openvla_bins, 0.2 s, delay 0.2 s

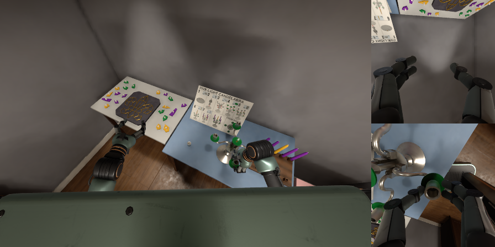R 274 216 679, -4 49 87, 5 87 -49, 32, tips 0 -25 146, 12 24 146, -12 24 146. L -252 -2 602, 6 -68 73, -98 -18 -9, 68, tips 0 43 146, 12 -41 147, -12 -42 147. Base. Camera 1683, 0 -54 -84

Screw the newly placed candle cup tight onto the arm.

128 128 128 128 129 129 44 128 130 128 128 126 128 128 126 128 128 128 128 128 128 128 137 128 128 128 128 128 128 128 128 128 128 128 128
